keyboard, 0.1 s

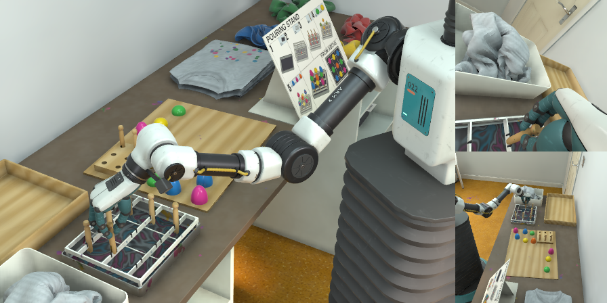R -247 914 1059, -8 100 3, -92 -6 -39, 3, tips 15 37 124, 24 54 125, 6 56 125, -10 43 56, -22 42 51. Base. Camera 1025, 0 56 83, 100 0 0

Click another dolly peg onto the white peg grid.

> x3
